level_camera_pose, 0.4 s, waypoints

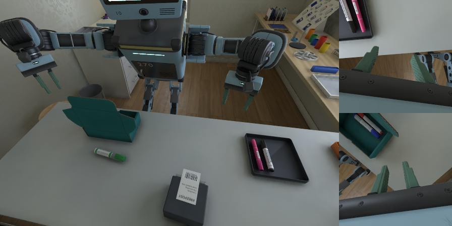R -480 372 519, 21 95 -21, -72 1 -70, 30. L 245 414 452, -1 100 -4, -88 1 47, 70. Base. Camera 1359, -2 71 70, 100 2 0
R380593380521595479428501430030 L561603363499600496412501547070 B500500500

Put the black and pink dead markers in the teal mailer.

L594615343500600500401500515070
